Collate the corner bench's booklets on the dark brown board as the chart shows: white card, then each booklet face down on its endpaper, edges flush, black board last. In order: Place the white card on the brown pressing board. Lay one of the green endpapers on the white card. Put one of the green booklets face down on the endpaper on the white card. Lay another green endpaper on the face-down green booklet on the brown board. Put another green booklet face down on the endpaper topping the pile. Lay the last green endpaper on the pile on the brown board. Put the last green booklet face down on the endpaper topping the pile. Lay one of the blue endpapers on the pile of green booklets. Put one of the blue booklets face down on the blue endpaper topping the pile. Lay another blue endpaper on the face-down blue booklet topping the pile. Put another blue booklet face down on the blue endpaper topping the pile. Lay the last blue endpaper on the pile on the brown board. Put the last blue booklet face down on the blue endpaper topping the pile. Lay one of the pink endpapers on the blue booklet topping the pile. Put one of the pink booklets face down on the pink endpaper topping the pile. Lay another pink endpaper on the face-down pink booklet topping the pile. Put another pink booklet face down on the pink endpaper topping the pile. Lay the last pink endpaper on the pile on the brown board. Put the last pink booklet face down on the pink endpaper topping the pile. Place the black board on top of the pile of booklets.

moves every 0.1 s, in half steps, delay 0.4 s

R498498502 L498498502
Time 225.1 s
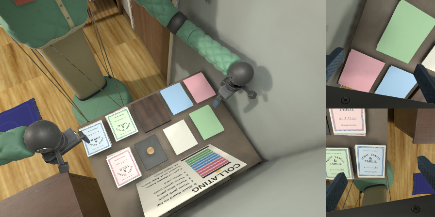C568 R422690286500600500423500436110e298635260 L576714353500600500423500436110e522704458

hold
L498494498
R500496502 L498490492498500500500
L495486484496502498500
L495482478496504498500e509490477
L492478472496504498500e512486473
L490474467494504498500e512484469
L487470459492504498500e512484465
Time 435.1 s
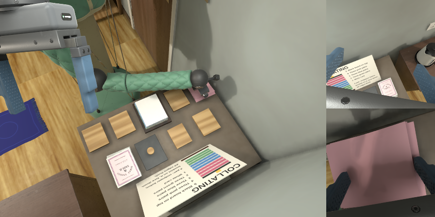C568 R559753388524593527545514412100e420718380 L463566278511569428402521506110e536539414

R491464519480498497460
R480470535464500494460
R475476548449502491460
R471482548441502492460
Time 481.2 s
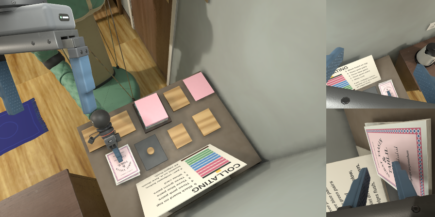C568 R455748287540550423477587544036e351740424 L463566278511569428403521506110e536539414

R475474552502500502500e484494533
R486486529e495496514
Re506500496
R500500500
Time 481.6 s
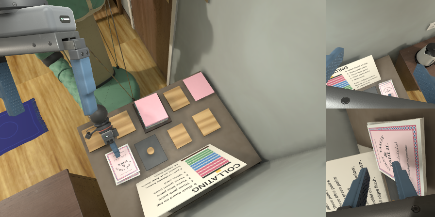C568 R452742294540551424477586545036e347739432 L463566277511569428403521506110e536539414

hold
hold
R496512506496500498500
R496526508494500496500
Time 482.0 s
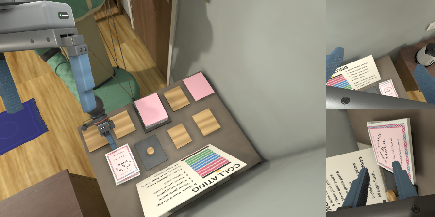C568 R449740300539552424476586546036e345739434 L463565278511569428403521506110e536539414

R496536508494500496500e493498508
R496540504494500496500e480500493
R496542502e483502489
R498534500e496502492
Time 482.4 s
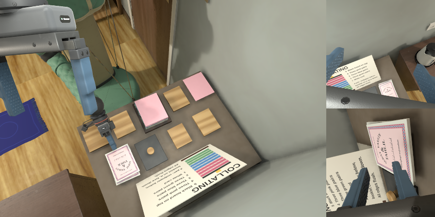C568 R449742300540550423476586544036e345738437 L463566277511569428403521506110e536539414

R502520498e507502492
R504510496e509502485
R507502488e513506477
R509498483e516506473
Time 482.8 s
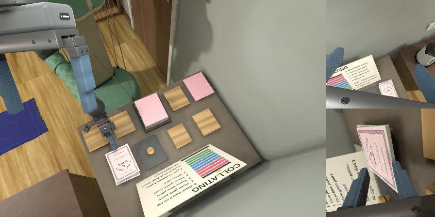C568 R448750300541547422478588542036e341738437 L463566278511569428403521506110e536539414

R507496488e513504477
Re509502485
hold
hold
